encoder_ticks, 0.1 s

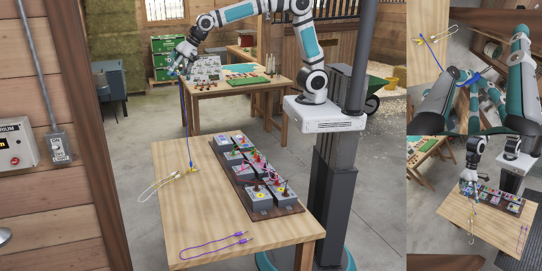R joints -5 10 94 0 40 34, 710 61 581, 60 6 -80, 71 -50 50, 10, tips 0 -14 145, 100 -32 140, 8 10 145, -8 10 145, -100 -32 140. Torso joints 882. Base. Camera 597 1411 891, 0 -91 -42, -100 3 -5
1989,2158,3114,2052,2499,2431,10,0,-14,145,100,-32,140,8,10,145,-8,10,145,-100,-32,140,882,0,0,2048

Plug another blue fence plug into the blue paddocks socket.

1989,2158,3114,2052,2499,2431,19,-1,19,117,100,-32,140,6,-15,130,-6,-16,129,-100,-32,140,882,0,0,2048
